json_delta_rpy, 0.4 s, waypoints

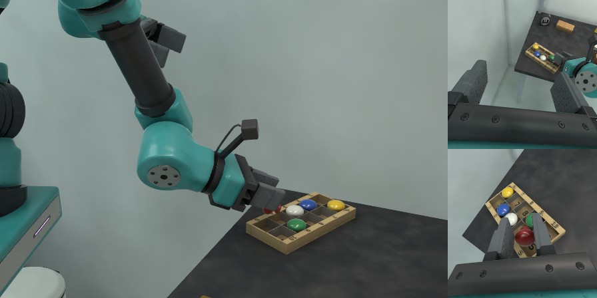R 622 -14 82, 87 26 -42, 24 -96 -11, 29. L 426 191 283, 92 -12 -36, -17 -98 -9, 94. Camera 601 -788 455, -7 93 -36, 100 7 -1

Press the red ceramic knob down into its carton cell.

{"right": {"position": {"x": 30.6, "y": 9.6, "z": 2.4}, "rotation": {"roll": 4.8, "pitch": 17.8, "yaw": -21.4}, "grip": 0.28}}
